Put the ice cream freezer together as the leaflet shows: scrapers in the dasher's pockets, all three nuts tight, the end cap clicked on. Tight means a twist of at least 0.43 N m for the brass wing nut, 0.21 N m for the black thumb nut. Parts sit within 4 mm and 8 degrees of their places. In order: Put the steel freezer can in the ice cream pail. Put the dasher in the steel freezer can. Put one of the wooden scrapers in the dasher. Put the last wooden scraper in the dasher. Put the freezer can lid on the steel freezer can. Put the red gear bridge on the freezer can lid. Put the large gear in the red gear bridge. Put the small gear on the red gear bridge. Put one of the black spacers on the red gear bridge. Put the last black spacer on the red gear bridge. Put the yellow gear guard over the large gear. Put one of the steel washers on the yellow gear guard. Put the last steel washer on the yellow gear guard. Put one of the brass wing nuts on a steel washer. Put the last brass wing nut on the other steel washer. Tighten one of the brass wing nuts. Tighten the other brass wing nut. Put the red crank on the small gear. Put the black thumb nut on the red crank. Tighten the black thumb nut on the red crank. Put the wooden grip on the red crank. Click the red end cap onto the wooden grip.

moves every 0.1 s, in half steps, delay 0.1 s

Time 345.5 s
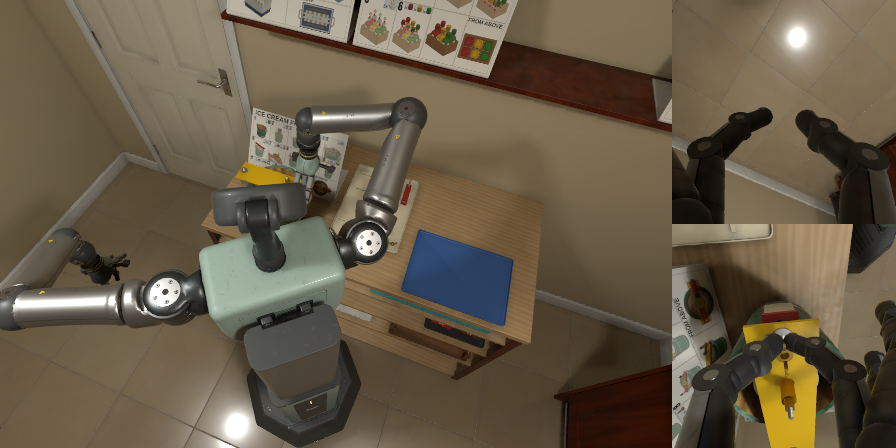C558 R488764458497600493464493407000t500491644i523579645m500507646r477579645e558670440 L316819387500600500517500401019t500519645i523398629m500483647r477397629e330709324

R504506498
R502508500
R502508500
R502508498
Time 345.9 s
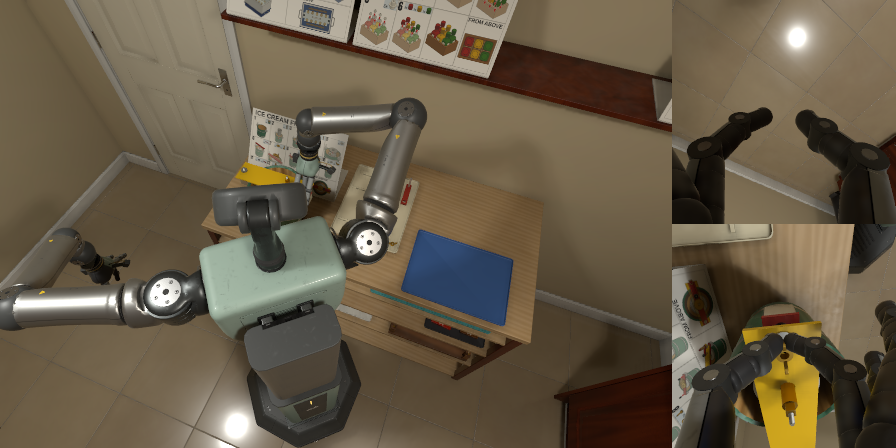C558 R488766458497600493464492407000t500491644i523579645m500507646r477579645e558671441 L316819387500600500517500401019t500519645i523398629m500483647r477397629e330709324

R504508498
R504508498
R504506498
hold
